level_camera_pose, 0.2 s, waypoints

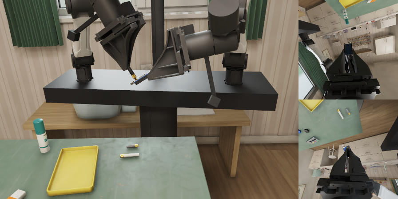R -66 173 584, 46 86 -19, 48 -6 88, 7. L 2 194 561, -97 22 9, -13 -17 -98, 25. Camera 410, -1 41 91, 100 4 0
R483543396546586481548494588007 L501549390403522509487483402025

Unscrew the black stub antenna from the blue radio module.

R483543396546587481511516598000 L500548391403521511486484402023
